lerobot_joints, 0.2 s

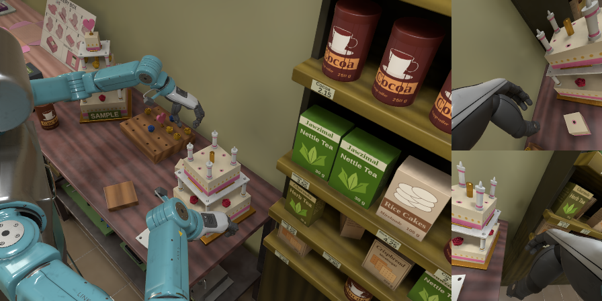R joints 98 67 -93 135 46 -67 93, 490 -211 193, 4 27 -96, 98 -17 -1, 78, tips 15 0 124, 21 93 125, 4 93 125. L joints 67 41 -43 102 52 -78 19, 609 208 198, 1 1 -100, -92 40 -1, 34, tips 15 -22 124, 24 -72 125, 6 -72 125. Torso joints 186. Base. Camera 247 -720 1007, 35 64 -68, 89 -46 3
{"right_j1.pos": 98.1, "right_j2.pos": 66.9, "right_j3.pos": -93.4, "right_j4.pos": 135.1, "right_j5.pos": 46.3, "right_j6.pos": -67.1, "right_j7.pos": 92.6, "right_grip.pos": 81, "right_thumb_x.pos": 15.1, "right_thumb_y.pos": 0.3, "right_thumb_z.pos": 124.5, "right_index_x.pos": 21.1, "right_index_y.pos": 92.9, "right_index_z.pos": 125.1, "right_middle_x.pos": 4.1, "right_middle_y.pos": 93.1, "right_middle_z.pos": 125.4, "left_j1.pos": 67.1, "left_j2.pos": 40.8, "left_j3.pos": -43.3, "left_j4.pos": 101.6, "left_j5.pos": 51.8, "left_j6.pos": -78.5, "left_j7.pos": 19.1, "left_grip.pos": 36, "left_thumb_x.pos": 14.9, "left_thumb_y.pos": -22.4, "left_thumb_z.pos": 124.3, "left_index_x.pos": 23.8, "left_index_y.pos": -71.6, "left_index_z.pos": 125.0, "left_middle_x.pos": 6.0, "left_middle_y.pos": -71.6, "left_middle_z.pos": 124.9, "t1.pos": 186.0, "forward.pos": 0.0, "left.pos": 0.0, "turn_left.pos": 0.0}

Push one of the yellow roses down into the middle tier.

{"right_j1.pos": 98.1, "right_j2.pos": 66.9, "right_j3.pos": -93.4, "right_j4.pos": 135.1, "right_j5.pos": 46.3, "right_j6.pos": -67.2, "right_j7.pos": 92.6, "right_grip.pos": 81, "right_thumb_x.pos": 15.4, "right_thumb_y.pos": 0.3, "right_thumb_z.pos": 124.4, "right_index_x.pos": 21.3, "right_index_y.pos": 93.0, "right_index_z.pos": 125.1, "right_middle_x.pos": 4.2, "right_middle_y.pos": 92.5, "right_middle_z.pos": 125.3, "left_j1.pos": 64.0, "left_j2.pos": 43.8, "left_j3.pos": -42.3, "left_j4.pos": 94.9, "left_j5.pos": 53.4, "left_j6.pos": -71.6, "left_j7.pos": 13.4, "left_grip.pos": 36, "left_thumb_x.pos": 15.0, "left_thumb_y.pos": -22.1, "left_thumb_z.pos": 124.3, "left_index_x.pos": 23.8, "left_index_y.pos": -71.5, "left_index_z.pos": 125.0, "left_middle_x.pos": 6.0, "left_middle_y.pos": -71.5, "left_middle_z.pos": 125.0, "t1.pos": 186.0, "forward.pos": 0.0, "left.pos": -0.1, "turn_left.pos": 0.0}
